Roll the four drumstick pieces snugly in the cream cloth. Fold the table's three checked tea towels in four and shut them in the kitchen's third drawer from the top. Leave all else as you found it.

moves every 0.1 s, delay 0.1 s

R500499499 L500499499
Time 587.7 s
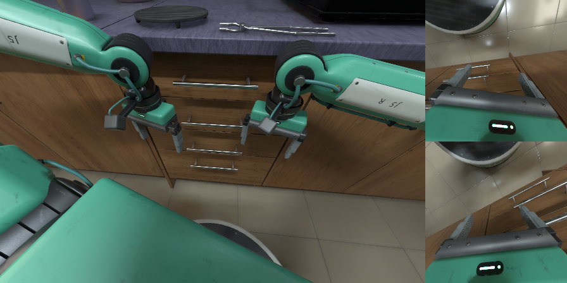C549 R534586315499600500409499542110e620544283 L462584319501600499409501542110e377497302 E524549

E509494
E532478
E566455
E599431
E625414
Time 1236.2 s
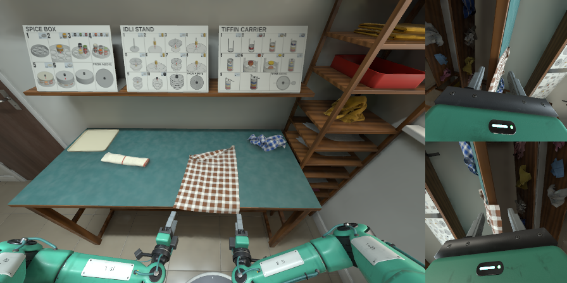C543 R527684317507523597498597477055e608636279 L455680319512523597503403523054e366626269 E500542

hold
hold
hold
R501500501
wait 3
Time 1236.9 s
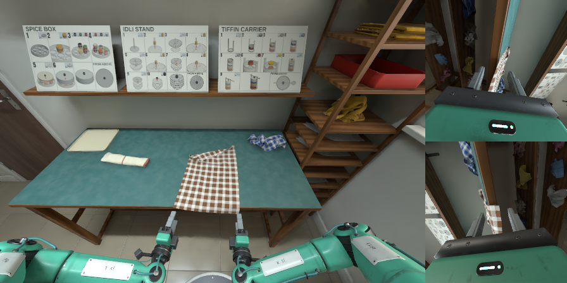C543 R527685317507523597498597477055e608636280 L455680319512523597503403523054e366626269 E500542

R500500507
R501500515
R501500519
R501500519
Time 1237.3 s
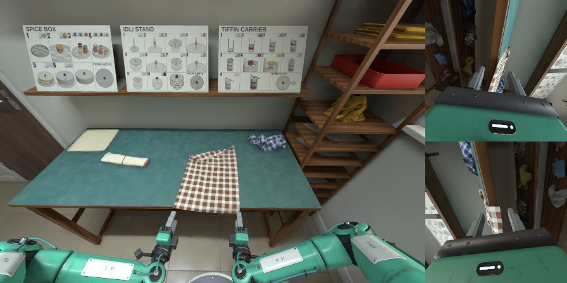C543 R527685321507523597498597477055e608635281 L455680319512523597503403523054e366626269 E500542

R500500519
R501500517500500500497e498495509 L501499499
R501497509
R500493502
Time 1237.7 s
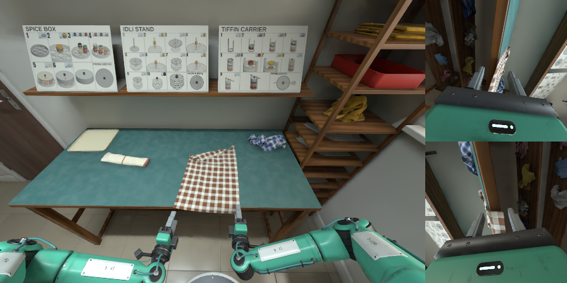C543 R528685329507523597498597477052e608633284 L456680319512523597503403523054e366626269 E500542

R500492497
R500492496501500500492
R501491496
R500491496500500500493
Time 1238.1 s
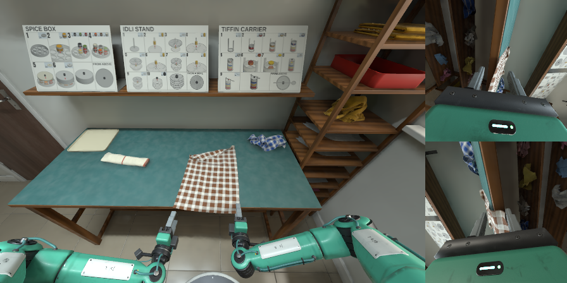C543 R528682328507522597498597478044e609632284 L456680319512523597503403523054e366626269 E500542

R500491496
R500492496500500500493
R500494496
R500498497500500500493
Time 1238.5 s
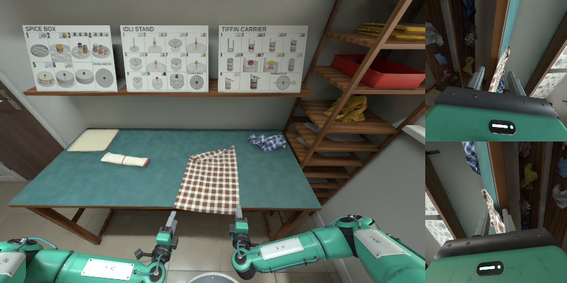C543 R528679327507523597498597477030e610632284 L456680319512523597503403523054e366626269 E500542

R500500497
R500500497500500500492
R500501497
R500502498500500500494
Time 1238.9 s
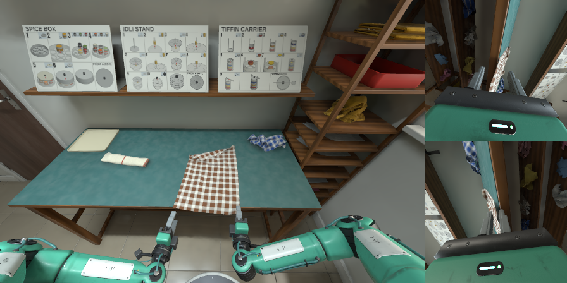C543 R528679326507523597498597477015e610632283 L456680319512523597503403523054e366626269 E500542

R501503498
R501503499501500500493
R500503499
R500503498500500500500
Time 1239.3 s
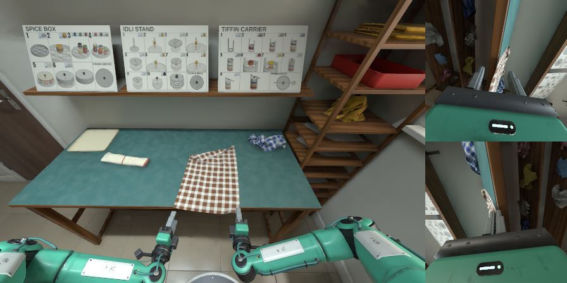C543 R528680326507522597498597478002e609633283 L456680319512523597503403523054e366626269 E500542

hold
hold
hold
R502499496
R504499493
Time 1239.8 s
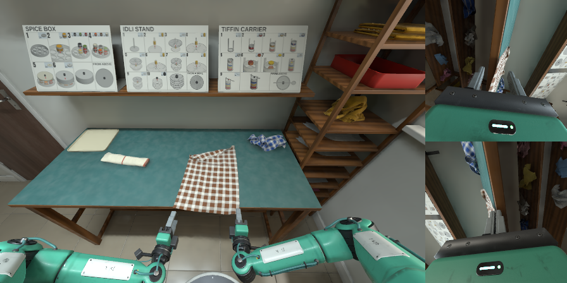C543 R528681325507523597498597477002e610633282 L456680319512523597503403523054e366626269 E500542

R505499490e503498499
R506499490
R506500491
R505500491
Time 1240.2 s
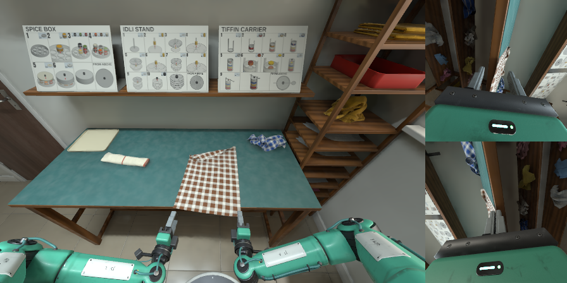C543 R530681322507523597498597477002e611632281 L456680319512523597503403523054e366626269 E500542

R503499494
R502499497
hold
hold
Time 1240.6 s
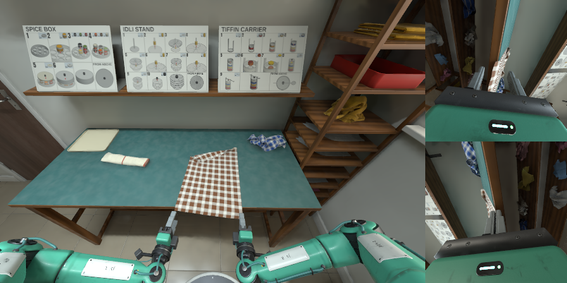C543 R531681320507523597498597477002e612632280 L456680319512523597503403523054e366626269 E500542

hold
hold
L500500507500500500494
L501501514500500500488
L501502517
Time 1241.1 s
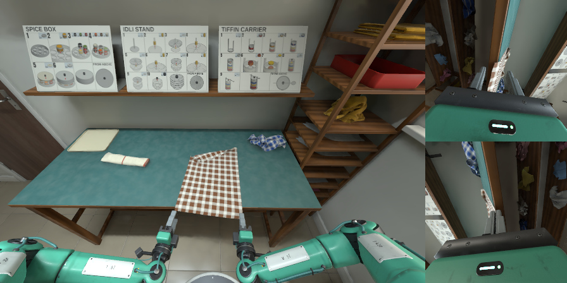C543 R531681320507523597498597477002e612633280 L456681322512523597503403523042e367626270 E500542

L501502517500500500494
L501501517
L501501515500500500493
L501499508
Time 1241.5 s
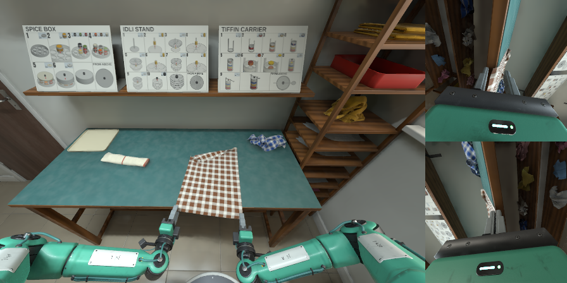C543 R531681320507523597498597477002e612632280 L456682329512523597503403523029e368626273 E500542

L501497502500500500493
L501496499e500498504
L500496499500500500493
hold
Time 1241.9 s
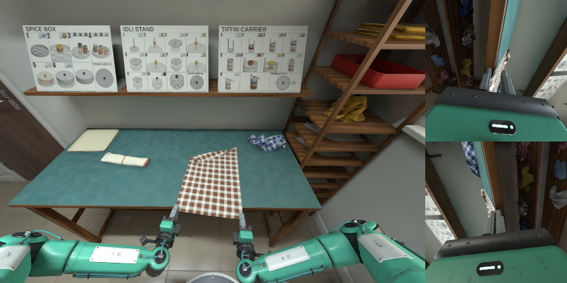C543 R531681320507523597498597477002e612632280 L456681330512523597503403523015e368625274 E500542

L500500498500500500494
hold
L500501498500500500492
hold
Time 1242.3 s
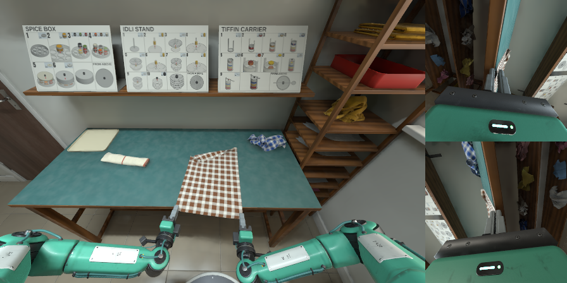C543 R531681320507523597498597477002e612632280 L456681330512523597503403523002e368625274 E500542

L501501499
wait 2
L500499499
hold
R500498500499500500500 L500498499499500500500
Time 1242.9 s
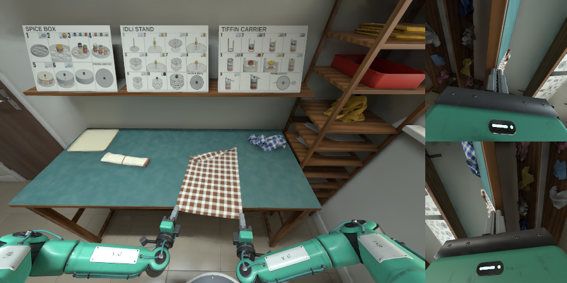C543 R531681320507523597498597477002e612632280 L456681330512523597503403523002e368625273 E500542

R500490503493500500500 L500490501494499501500
R500482506487501501500 L500481502488498501500
R500477508484501501500 L501476503484498501500
R501476508484501501500e510482512 L501475503483499501500
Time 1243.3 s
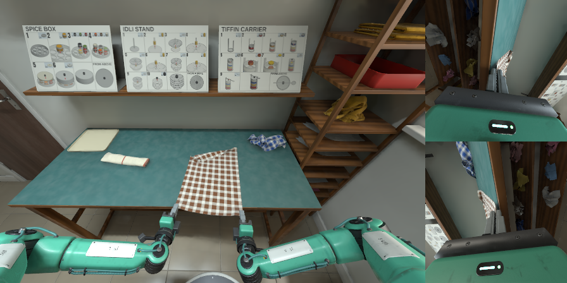C543 R531675323507538592497593462002e616628282 L456675331509537592503407537002e365621275 E500542

R500476508484501501500e509481514 L501475503483499501500
R500476508484501501500 L500475503484498502500
R500473509484500501500 L501472505485498502500e497480519
R500469510485499501500 L501469506485499501500e497477520
